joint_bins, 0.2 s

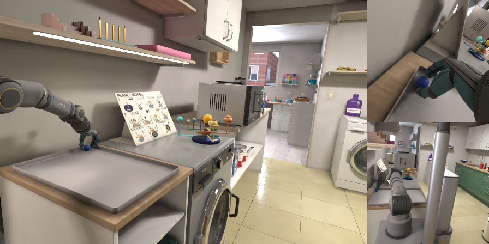R joints 83 61 18 55 -19 25 35, 271 -632 29, 34 -3 -94, -6 -100 0, 38, tips 13 15 104, 18 66 105, 3 66 105. Torso joints 525. Base. Camera -581 23 348, 47 -86 -18, -87 -48 5

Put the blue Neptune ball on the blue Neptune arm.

127 129 127 128 128 127 129 124 128 125 128 128 129 129 128 128 128 128 128 128 128
